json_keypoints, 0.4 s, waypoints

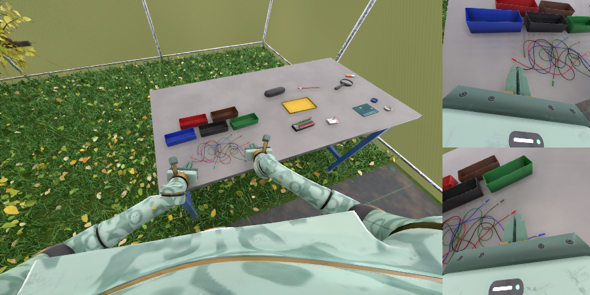R 497 -220 896, 83 -6 -55, -7 -100 1, 3. L 435 92 898, 81 -16 -57, -19 -98 0, 3. Camera 101 -10 1490, 56 -8 -82, -13 -99 0
{"right": {"points": [397.7, -211.8, 962.9, 498.1, -208.3, 896.3, 496.6, -230.8, 896.6]}, "left": {"points": [337.8, 110.3, 966.1, 432.5, 80.6, 897.7, 436.7, 102.8, 897.6]}}

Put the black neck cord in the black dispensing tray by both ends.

{"right": {"points": [394.8, -220.3, 1107.0, 491.3, -177.2, 1049.3, 497.9, -196.5, 1049.5]}, "left": {"points": [348.1, 98.3, 1113.0, 439.7, 53.7, 1048.8, 446.6, 72.4, 1048.8]}}
